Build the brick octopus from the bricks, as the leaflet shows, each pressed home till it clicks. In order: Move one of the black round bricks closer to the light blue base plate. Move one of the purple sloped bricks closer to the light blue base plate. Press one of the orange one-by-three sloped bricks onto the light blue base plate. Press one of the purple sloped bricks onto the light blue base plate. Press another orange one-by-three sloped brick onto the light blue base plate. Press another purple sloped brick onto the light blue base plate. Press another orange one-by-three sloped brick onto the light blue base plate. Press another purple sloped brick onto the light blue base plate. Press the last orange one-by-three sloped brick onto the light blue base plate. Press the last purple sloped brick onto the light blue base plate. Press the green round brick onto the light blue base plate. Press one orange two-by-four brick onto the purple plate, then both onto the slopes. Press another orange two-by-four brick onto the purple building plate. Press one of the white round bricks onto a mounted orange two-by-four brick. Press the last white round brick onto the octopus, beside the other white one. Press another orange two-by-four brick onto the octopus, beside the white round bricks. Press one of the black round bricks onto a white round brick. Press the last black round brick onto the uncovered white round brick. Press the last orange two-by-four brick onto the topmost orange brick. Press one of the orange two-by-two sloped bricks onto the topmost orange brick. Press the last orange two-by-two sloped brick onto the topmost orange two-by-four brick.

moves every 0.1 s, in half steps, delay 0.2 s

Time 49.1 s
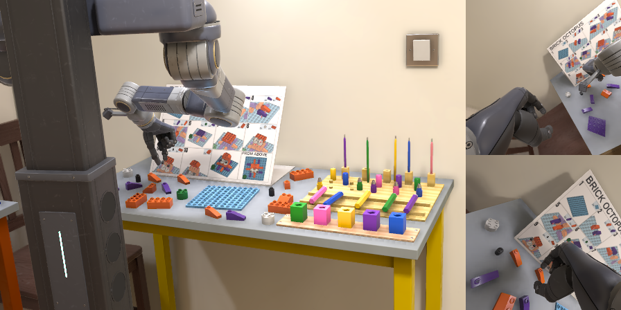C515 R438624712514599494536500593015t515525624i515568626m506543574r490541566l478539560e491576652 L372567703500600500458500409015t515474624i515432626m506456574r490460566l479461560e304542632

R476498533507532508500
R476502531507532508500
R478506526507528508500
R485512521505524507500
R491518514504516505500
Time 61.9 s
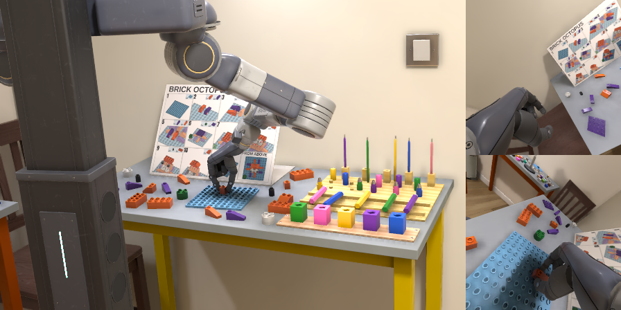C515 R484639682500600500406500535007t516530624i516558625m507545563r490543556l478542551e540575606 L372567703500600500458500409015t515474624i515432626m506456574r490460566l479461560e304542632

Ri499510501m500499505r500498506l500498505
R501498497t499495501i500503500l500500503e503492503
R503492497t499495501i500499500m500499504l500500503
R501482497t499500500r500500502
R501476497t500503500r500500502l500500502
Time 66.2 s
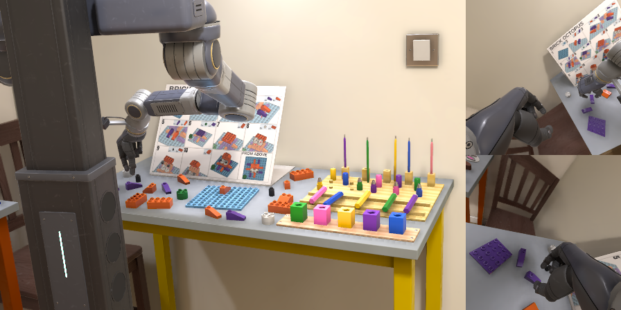C515 R414630708500600500449500586015t515525625i515568625m506543574r490541566l479539559e499573652 L372567703500600500458500409015t515474624i515432626m506456574r490460566l479461560e304542632

R502530499e495506498
R501526497
R501520497
R501514497
R501508497
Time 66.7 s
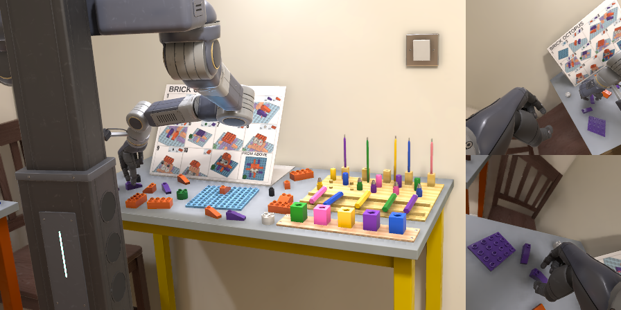C515 R414638708500600500449500586015t515525625i515568625m506543574r490541566l479539559e498575651 L372567703500600500458500409015t515474624i515432626m506456574r490460566l479461560e304542632

hold
hold
Rt500505500i500496500
Rt500506500i500495500
Rt500506500i500495500
Rt500505500i500495500
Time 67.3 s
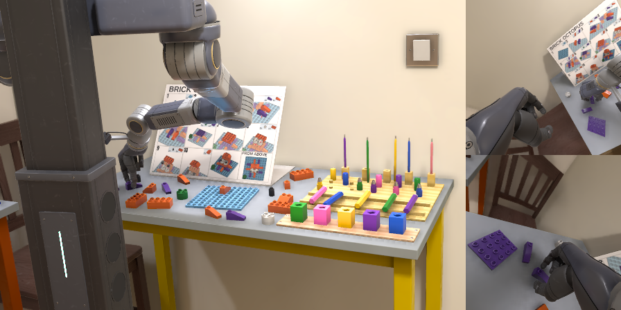C515 R414640708500600500449500586014t515526625i515567625m506543574r490541566l479539559e497576650 L372567703500600500458500409015t515474624i515432626m506456574r490460566l479461560e304542632

Rt500505500i500495500
Rt500505500i500494500
Rt500502499i500497499
Rt500506498i501494498m500500499r500500499l500500499
Rt501510496i502490496m500500497r500500497l500500497
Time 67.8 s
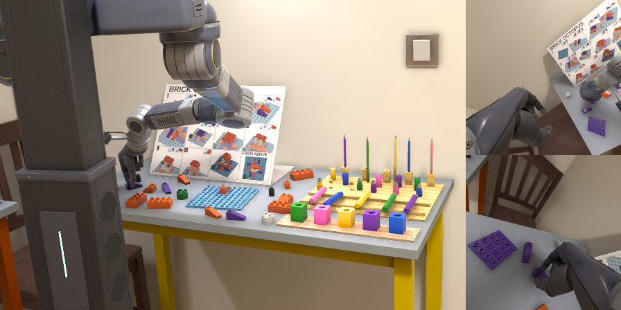C515 R414640708500600500449500586004t515533625i515561626m506543574r490541566l479539559e497576650 L372567703500600500458500409015t515474624i515432626m506456574r490460566l479461560e304542632

Rt501512496i502489496l501500497
Rt501512496i502489496m500500497r500500497
Rm500500497r500500497l501501498
Rm500500497l500500498
Rm500500497r500500497l500500498
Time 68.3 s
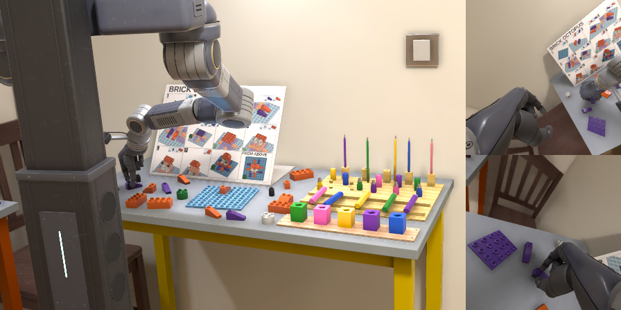C515 R414640708500600500449500586002t515534624i516560625m506543571r490540563l479539557e497576650 L372567703500600500458500409015t515474624i515432626m506456574r490460566l479461560e304542632

Rm500500497l500500498
Rm500500497r500501497l500501498
R501492497
R501484497m500500497l500501498
R502476499r499501498
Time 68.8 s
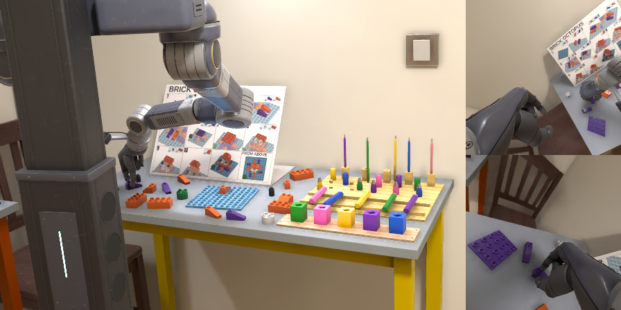C515 R414640708500600500449500586002t515534624i516560625m506544566r490541559l479540553e497576650 L372567703500600500458500409015t515474624i515432626m506456574r490460566l479461560e304542632

R502472499
R501468497t502511497m500501499r500501499l500501499
R503464497
R510456494e516480507
R524454489500496500500e531478503
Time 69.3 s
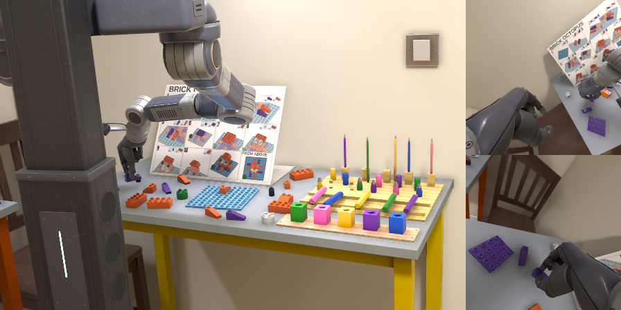C515 R414633708500600500449500586003t515534624i516560625m506544563r490542556l478542551e498575651 L372567703500600500458500409015t515474624i515432626m506456574r490460566l479461560e304542632

R550462479500488500500e555484487
R574470469500482500500e578490468
R587480464500478500500e585492454
R591490463498476501500e584490446
R593496462498476501500e577486444
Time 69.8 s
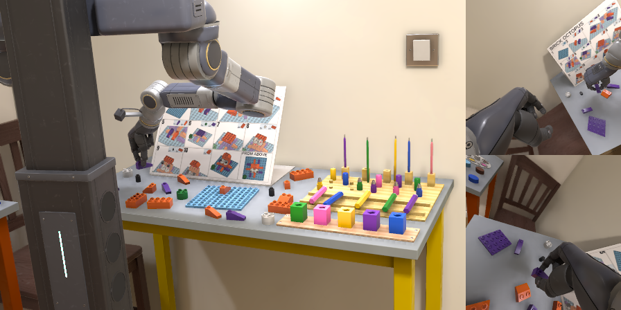C515 R427623703500600501441500581003t516534624i516560625m506545563r490542556l478542551e511570648 L372567703500600500458500409015t515474624i515432626m506456574r490460566l479461560e304542632

R591498465500474500500e573484440
R591500465500474500500e566482438
R591500463500474500500
R591500463500474500500
R591500463497474499500
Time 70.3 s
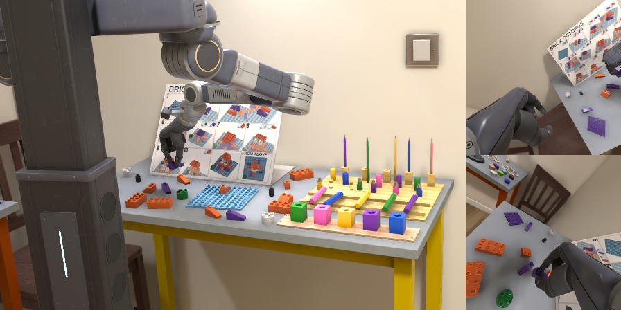C515 R450622695500600501425499566003t516534624i516560625m506545563r490542556l478542551e533567632 L372567703500600500458500409015t515474624i515432626m506456574r490460566l479461560e304542632

R591498463497474499500
R593500464500474500500e527494438
R593506464500476500500e522496440
R588512466499478498500e512502448
R570522471500482500500e505508462
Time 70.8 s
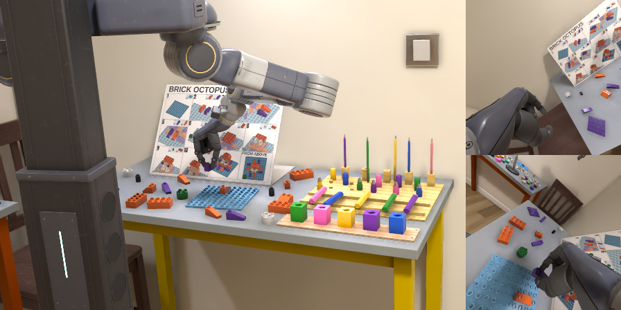C515 R478622684500600500410499544003t516534624i516560625m506545563r490542556l478542551e544565612 L372567703500600500458500409015t515474624i515432626m506456574r490460566l479461560e304542632

R553530477500486500500
R531532486499492498500
R513528495499496498500
R506516498
R501504497
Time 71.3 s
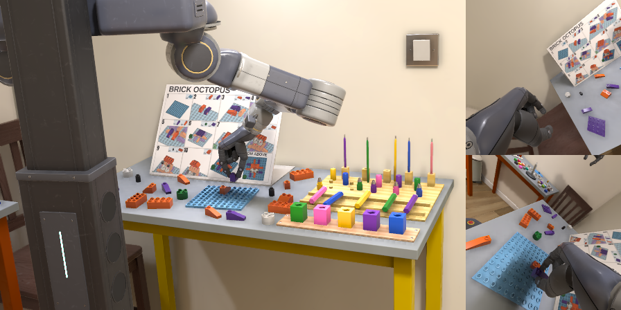C515 R492628679499600500405499533003t516534624i516560625m506545563r490542556l478542551e545567602 L372567703500600500458500409015t515474624i515432626m506456574r490460566l479461560e304542632

hold
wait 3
R497500499
hold
hold
R500498500
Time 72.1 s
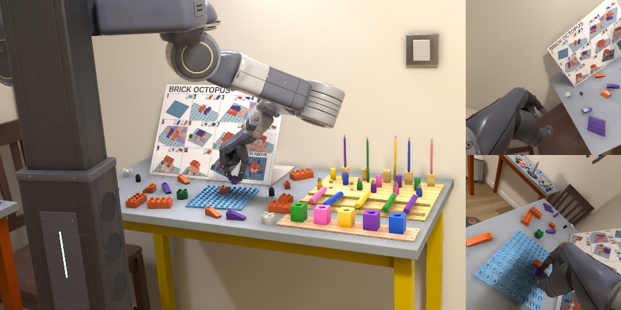C515 R493631678500600500405500532003t516534624i516560625m506545563r490542556l478542551e545568602 L372567703500600500458500409015t515474624i515432626m506456574r490460566l479461560e304542632

hold
hold
R499506498
R501514497
R501514497500502500500
R499512498
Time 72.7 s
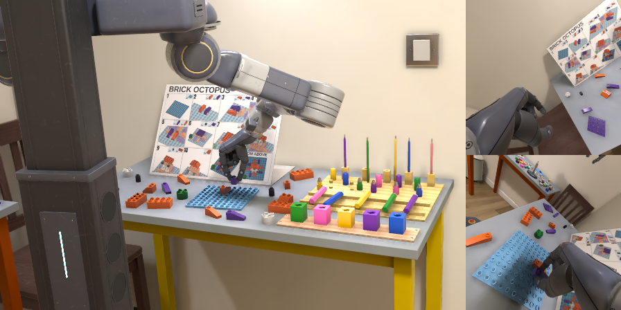C515 R493631679500600500405500532003t516534624i516560625m506545563r490542556l478542551e545568602 L372567703500600500458500409015t515474624i515432626m506456574r490460566l479461560e304542632

R499514498
R499516498
R497514499
R496510500
R497506499
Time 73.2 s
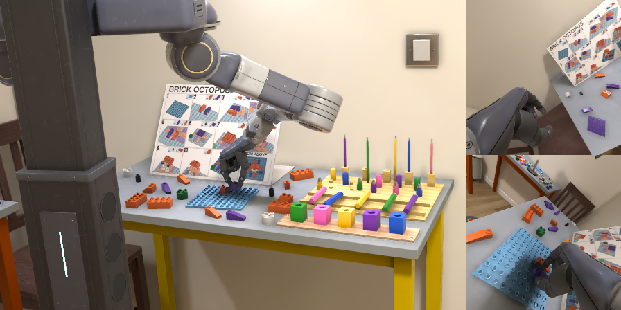C515 R493636679500600500406500533003t516534624i516560625m506545563r490542556l478542551e543571602 L372567703500600500458500409015t515474624i515432626m506456574r490460566l479461560e304542632

R499504498
R497502499500498500500e500496506
R497500499500496500500e501494508
R500500500500500500500e501498504
R503500501500504500500
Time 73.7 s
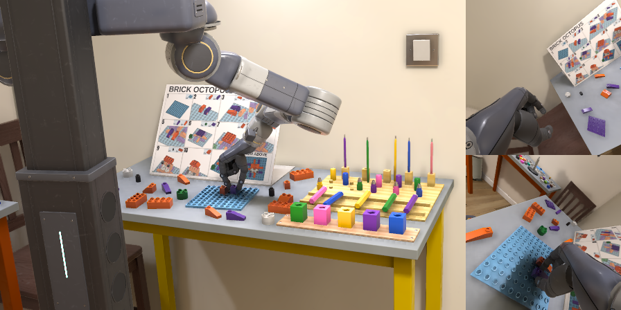C515 R492638679500600500405500532003t516534624i516560625m506545563r490542556l478542551e543571603 L372567703500600500458500409015t515474624i515432626m506456574r490460566l479461560e304542632

R502500499500504500500
R504500499
R503500497500498500500
R502500495500496500500
R498502494
